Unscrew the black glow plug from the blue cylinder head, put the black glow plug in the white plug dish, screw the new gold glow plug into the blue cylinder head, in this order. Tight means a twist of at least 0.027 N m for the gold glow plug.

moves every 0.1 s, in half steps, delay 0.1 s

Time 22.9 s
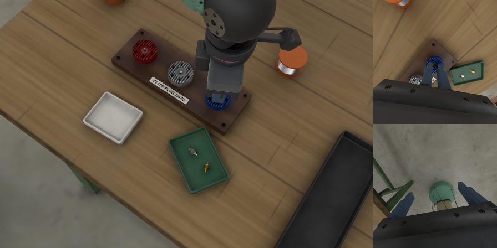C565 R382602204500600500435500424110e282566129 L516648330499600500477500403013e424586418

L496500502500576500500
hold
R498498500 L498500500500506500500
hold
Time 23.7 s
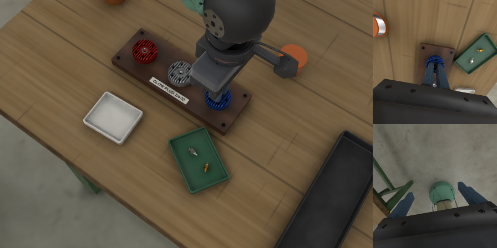C565 R382602204500600500435500424110e283566129 L516649330499600501437500422008e424585418

hold
L498498500498496498500
L498498500498478498500
L498498500500452500500
L498498500500420500500
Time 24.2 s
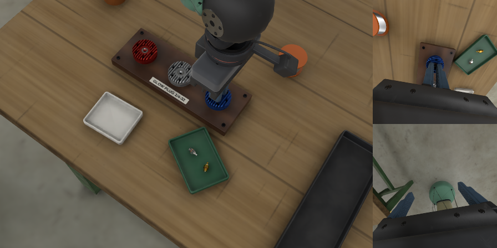C565 R382602204500600500435500424110e282566129 L516649330500600500442500419008e424586418

L498498500500398500500e510496485
L498498500500384498500
L498498500500380498500
L500498500500382500500e508496487
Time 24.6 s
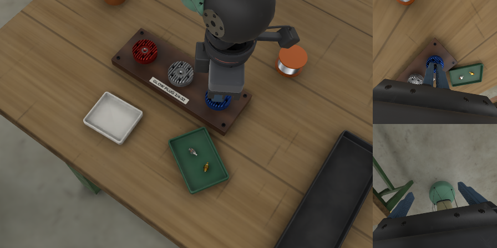C565 R382602204500600500435500424110e283566129 L516649330499600500504500400008e424586418

L500498502500380500500
L498498502502382500500e510490483
L498498502500378500500
L498498502500380500500
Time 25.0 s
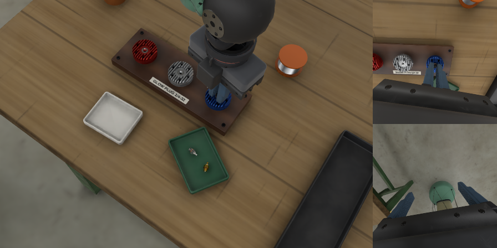C565 R382602204500600500435500424110e283566129 L516649330500600499576500435008e424585418

L498498504502382500500e508496487
L498498504502382500500
L496498503502380500500
L496498502500382500500e508494487
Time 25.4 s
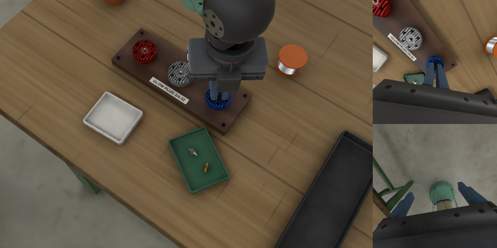C565 R382602204500600500435500424110e283566129 L516649330500600500599500514007e424585418

L496498502500380500500
L496498502500382500500
L496498502500382502500e512494481
L496498502500384502500
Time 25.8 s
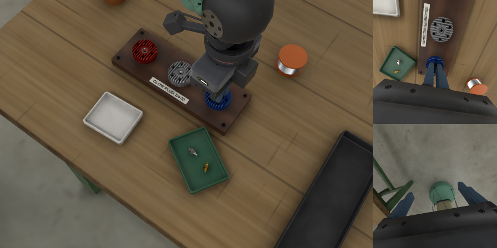C565 R382602204500600500435500424110e282566129 L516649330501600500555500583007e424585418

L496498502500380500500
L496498502500382500500e508494487
L496498502500384500500
L496496502500382500500
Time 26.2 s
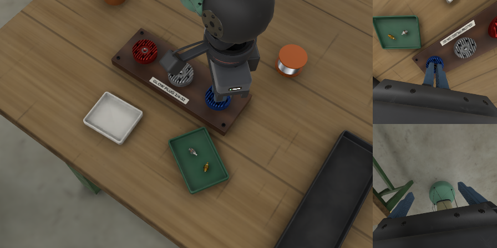C565 R382602204500600500435500424110e282566129 L516649330501600500475500597007e424585418

L496498502500382500500e508494487
L496498502500382502500
L496498502500384500500
L496498502500382500500e508494487
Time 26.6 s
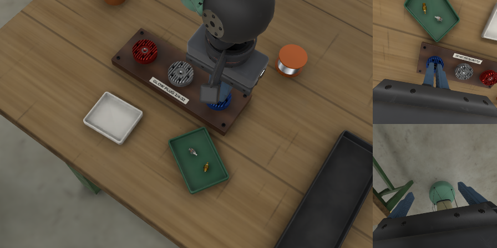C565 R382602204500600500435500424110e282566129 L516649330500600500412500547007e424584418

L496496502500384500500
L496494500500386500500
L496494500502412500500
L496494500500458500500
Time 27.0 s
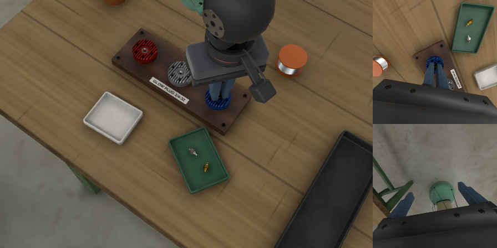C565 R382602204500600500435500424110e282566129 L516649330500600500407500464007e424584418

hold
hold
L496494502500502500510
L496494502500500500506
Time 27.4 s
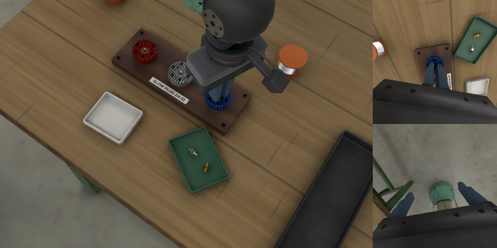C565 R382602204500600500435500424110e282566129 L516649330500600500415500448007e424584418

hold
hold
hold
L498496500500516500500e510490483
